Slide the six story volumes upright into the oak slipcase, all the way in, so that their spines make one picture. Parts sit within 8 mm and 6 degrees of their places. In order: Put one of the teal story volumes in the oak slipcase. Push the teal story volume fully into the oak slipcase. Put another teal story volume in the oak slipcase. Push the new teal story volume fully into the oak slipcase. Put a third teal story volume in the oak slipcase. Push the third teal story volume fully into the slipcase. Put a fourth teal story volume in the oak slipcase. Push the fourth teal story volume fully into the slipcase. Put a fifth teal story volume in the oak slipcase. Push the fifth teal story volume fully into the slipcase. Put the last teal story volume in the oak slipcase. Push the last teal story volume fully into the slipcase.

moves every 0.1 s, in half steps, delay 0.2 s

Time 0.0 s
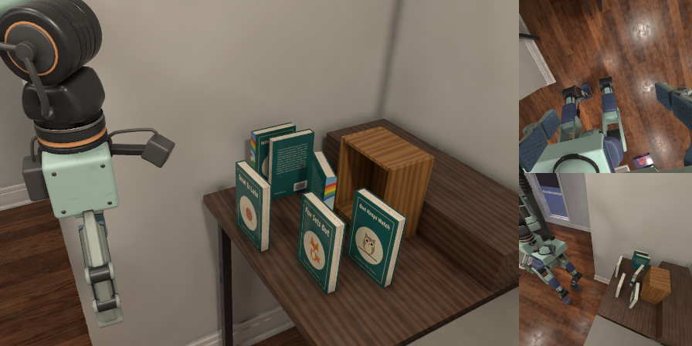C532 R459602351500600500538500408138e374511361

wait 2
Re499500490
hold
Re498502486
hold
Re499502482
hold
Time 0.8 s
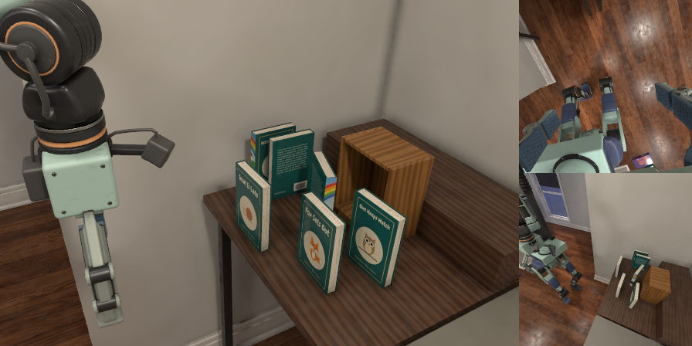C532 R459602351500600500538500408138e374511359

hold
hold
hold
B502501500
B509503500
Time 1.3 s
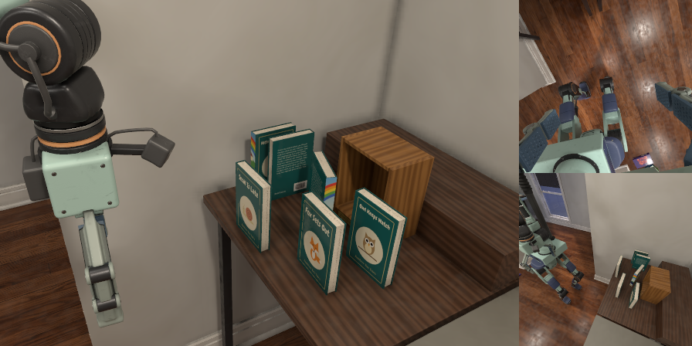C532 R459602351500600500539500408138e374511357

B520507500
B531511500
B540514500
B548517500
B555519500
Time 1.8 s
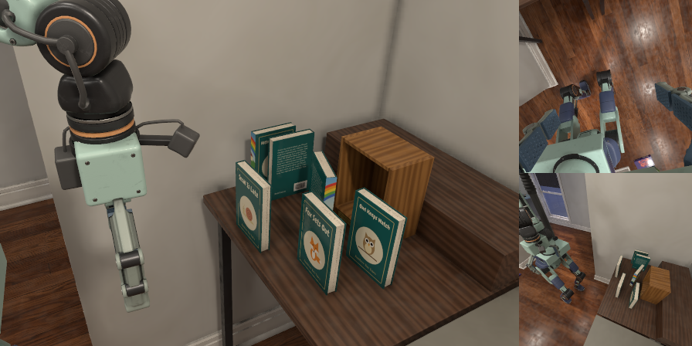C532 R467602358501600500539500408138e379511362

B560521499
B562521499
B563522500
B563522500
B560521500
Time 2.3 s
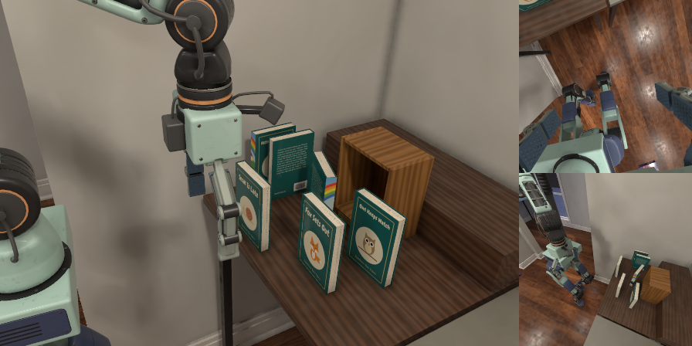C532 R492602379500600500538500408138e403511383

B555519500
B549517500
B542515500
B533512500
B523508500
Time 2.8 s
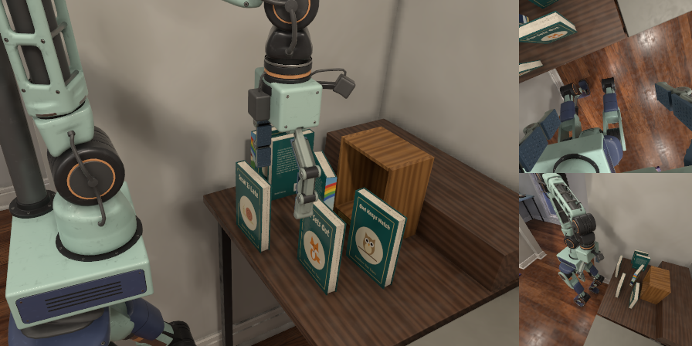C532 R517602402500600499538499408138e432511408

B513504499
hold
hold
hold
hold
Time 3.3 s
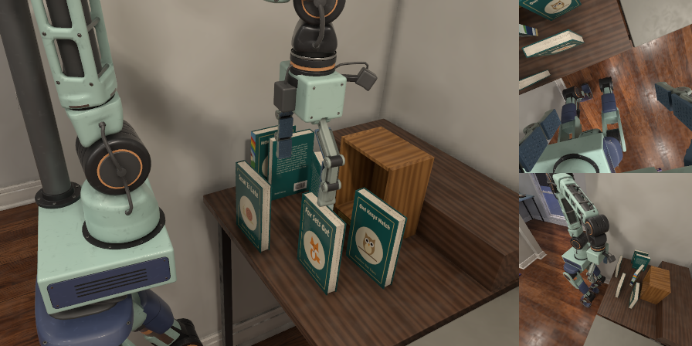C532 R523602406500600499538499408138e437511412

hold
hold
R506510522500492500460
R514520544501480501460
R522532572501468501460
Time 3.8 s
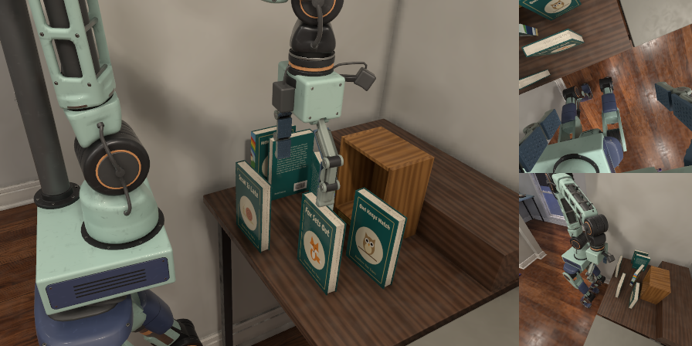C532 R523603407500600500540500408136e437511413

R529540588500458500460
R530544598500448500460
R531544599501440499460
R534544599501436499467
R534544599501434499500
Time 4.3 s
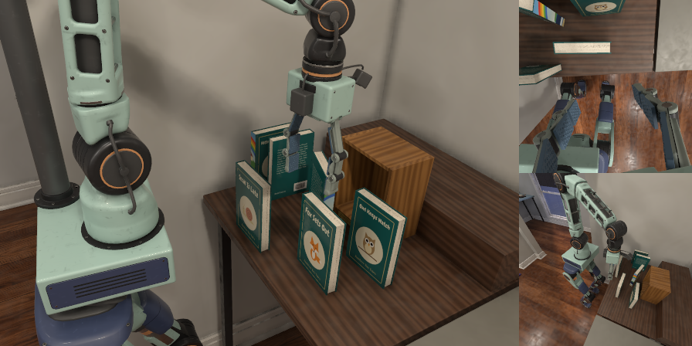C532 R530614431499600500574500433070e449511421

R534544599501436499500
R534542596501440499500
R532542598501444499500
R532542598501450499500
R531540593503456497500
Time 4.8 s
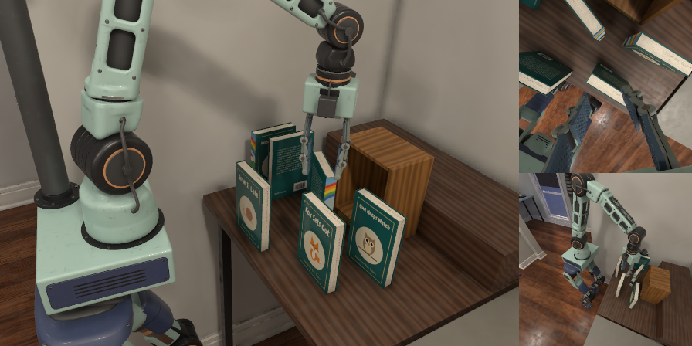C532 R539624455499600499598501480052e462514432

R529538588503462497500
R521528565501474499500
R514516539501484499500
R506506516
hold
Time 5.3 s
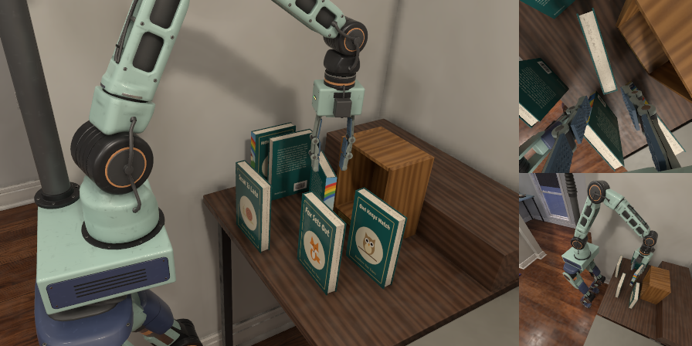C532 R546634476499600499599501514052e475521445

hold
R501498499500500500500
hold
R500500500
hold
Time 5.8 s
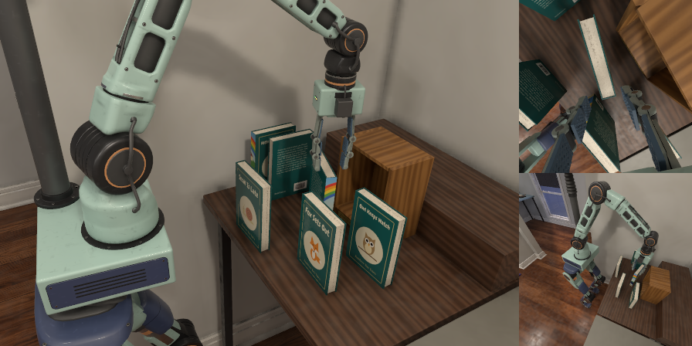C532 R546634478500600500599500516052e476521446

hold
R501518501
R504538504
R504562504
R501576501
R500578500
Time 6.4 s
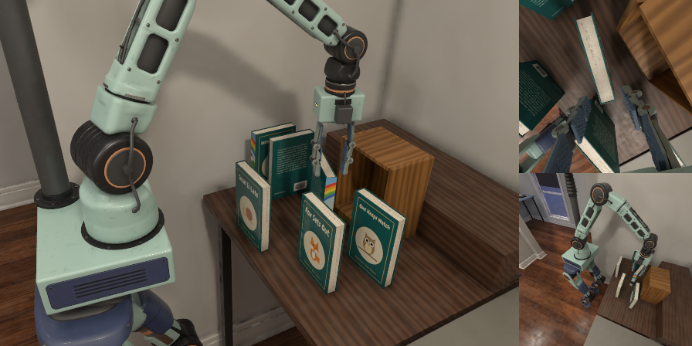C532 R547640478500600500599500516052e478523448

R500570500e526524525
R500552500
R501530501
R500514500
hold
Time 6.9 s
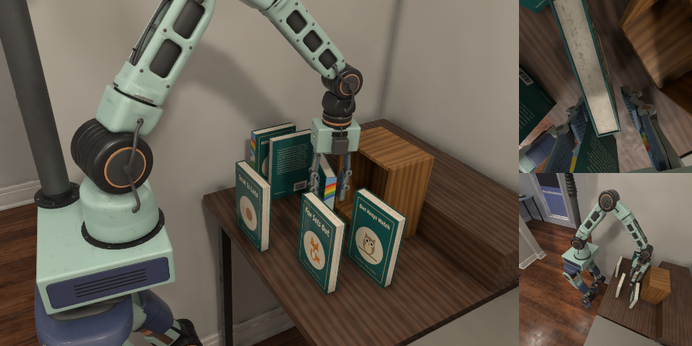C532 R547658478500600500599500516052e486530454

hold
hold
R500500500500500500460
R500500500500500500460
R500500500500500500460
R500500500500500500460
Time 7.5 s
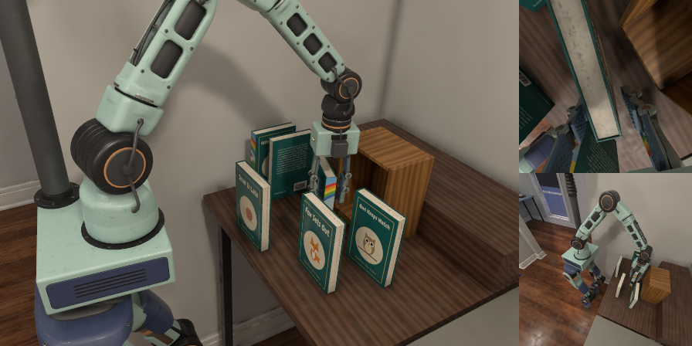C532 R547659478500600500599500516047e486530454

R500500500500500500471
hold
hold
hold
R500492500
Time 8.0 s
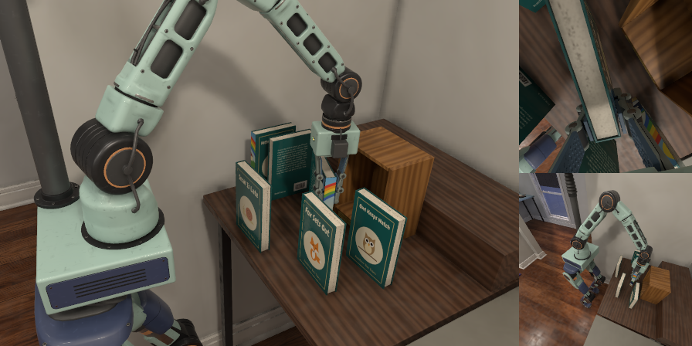C532 R547659478500600500599500516025e486530454

R500480500
R494472497501516499500
R485472489503542500500
R477478483501562501500
R473484479501572501500
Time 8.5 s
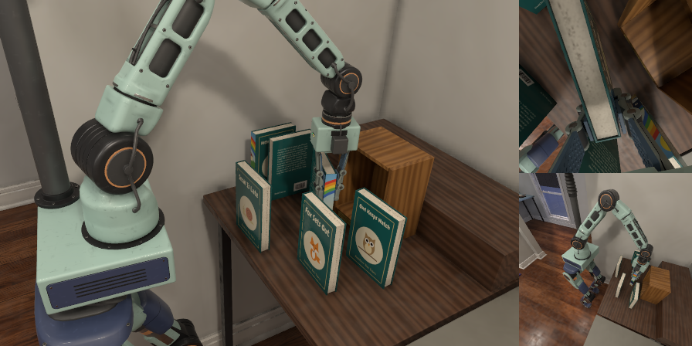C532 R547656478500600500599500511025e484528453

R468492477501580501500
R469496475501590501500
R478496479500588503500e474494513
R492496488500578503500e484500518
R503498497500558500500
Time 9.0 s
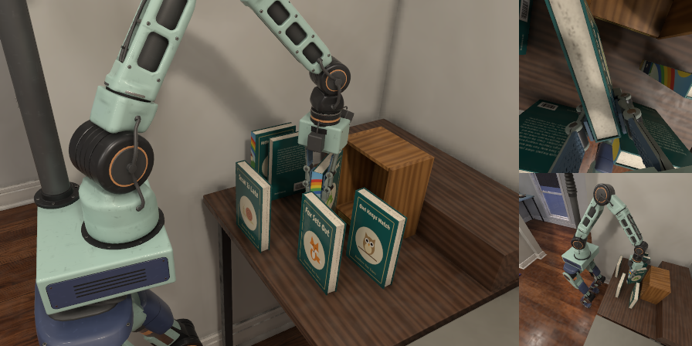C532 R539653472500600500583500445025e476524453

R508498500501534499500
R506496503501516499500
hold
R501498501500502497500
hold
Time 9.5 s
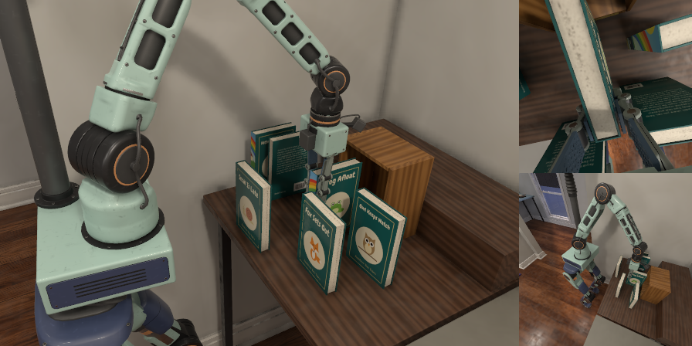C532 R539652471499600500550501413025e474525456

hold
R507498505
R514498509
R523498514
R530498518
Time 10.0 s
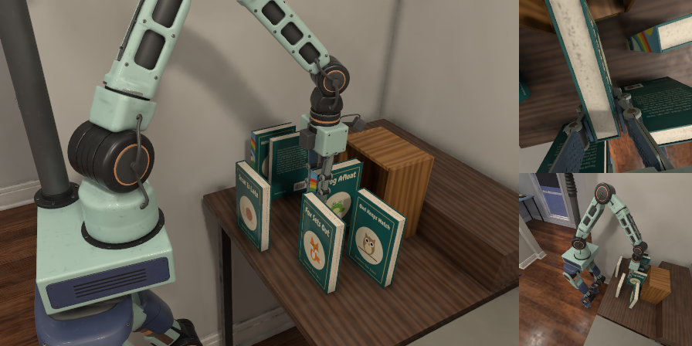C532 R540652472500600500549500413025e475525457

R540498523
R548498529
R555496531
R554496529
R553498525502500496500
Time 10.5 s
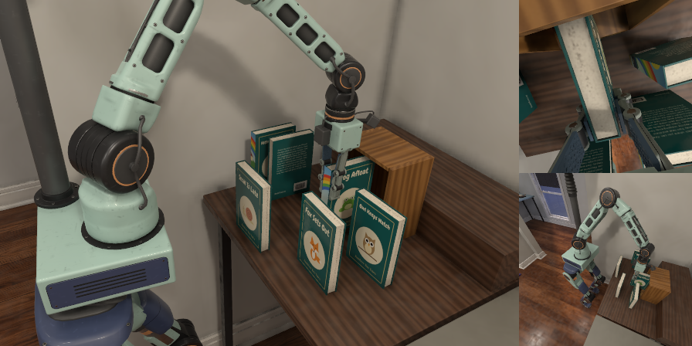C532 R549652477499600500549500413025e480530461

R550500522
R537500517
R524500511
R511498506
hold
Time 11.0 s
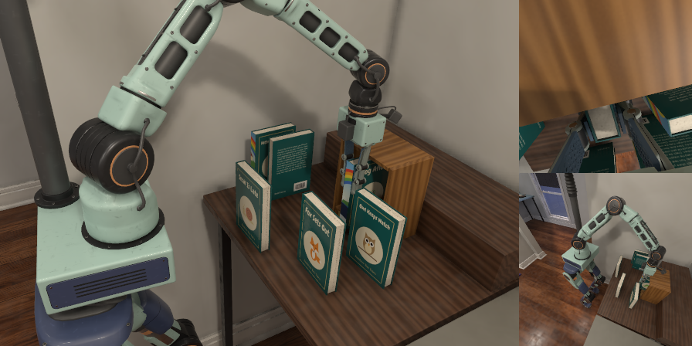C532 R562653483500600500549500413025e488538465

hold
R500498500
R500500500500500500513
hold
hold
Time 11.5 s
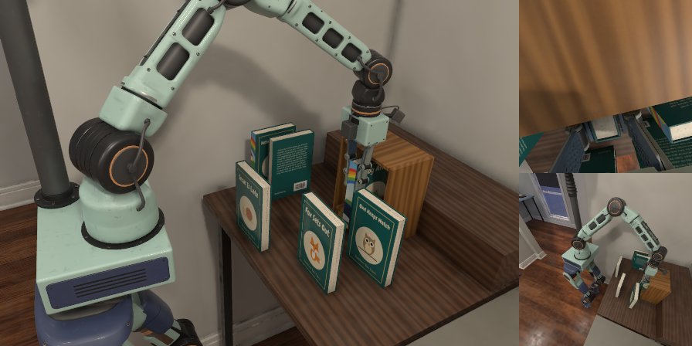C532 R564653484500600500549500413025e489538465

hold
R499502499
R486512491505500493500
R472524485511500485500
R459534478514500477500
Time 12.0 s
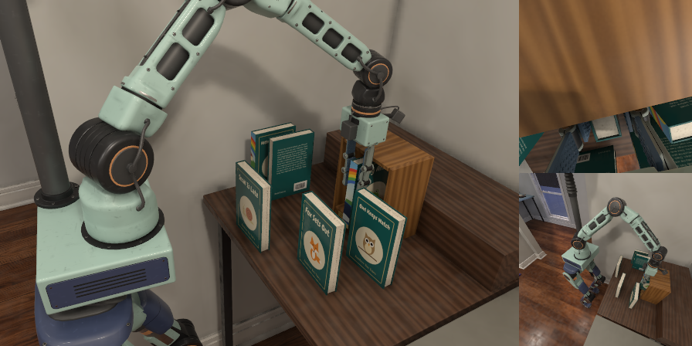C532 R564653484501600501549500413039e489538465

R456538481512500475500
R463528504509500483500
R485514528
R513506535
R531502528e512524527
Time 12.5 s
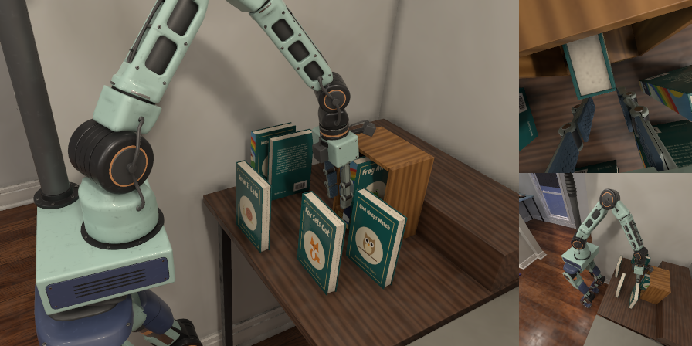C532 R554661482518598511549501413039e482530459

R530500518
R523500514
hold
hold
R500500500
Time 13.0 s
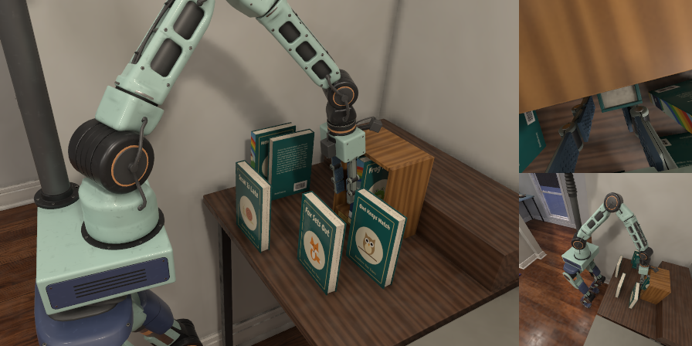C532 R560662488518598510549500413039e484534464

hold
R500498500500500500514
R496494498
R489490494500502500500
R484482488499508501500
R481470482499518501500
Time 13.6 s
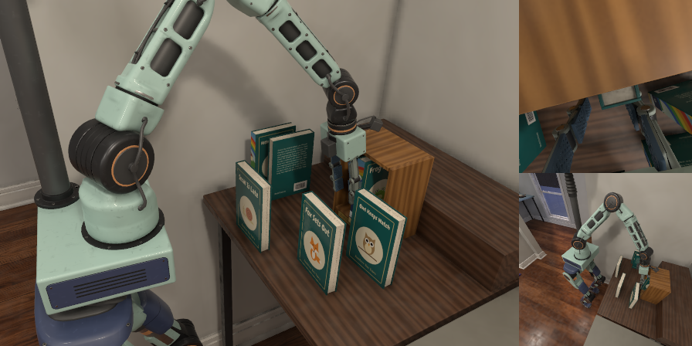C532 R559661488518598510549500413053e484534463

R474458475498540504500
R470446465497562508500
R464434457497574511500
R460426450499578511500
R458432449499576511500
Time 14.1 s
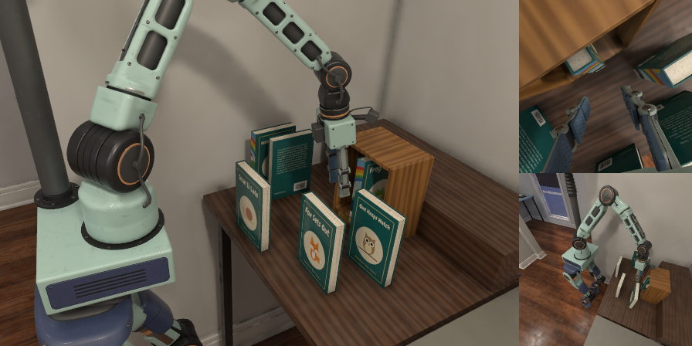C532 R553650481516599503515501401053e474528463

R458446449499574511500
R460464447502576511500e468486489
R459474443504580510500
R460486444505580509500
R461496449505576509500
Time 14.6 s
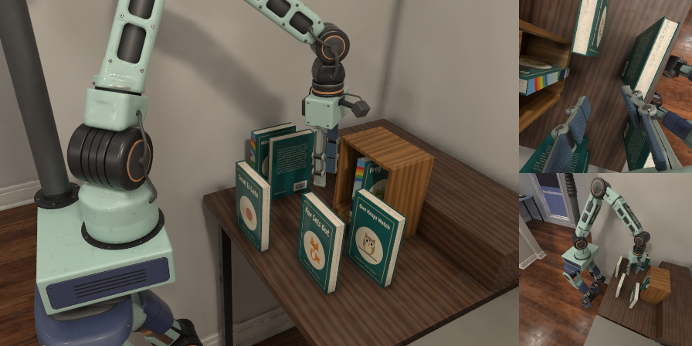C532 R541635466506600497446501416053e462522459

R471500462504558507500
R481500477501536504500
R493500490501516501500
hold
hold
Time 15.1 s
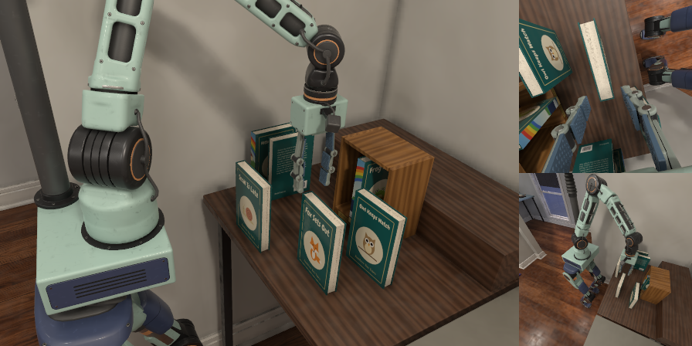C532 R534634456500600500411500455053e457519455

hold
R500518500
R500540500
R500564500
R501576501
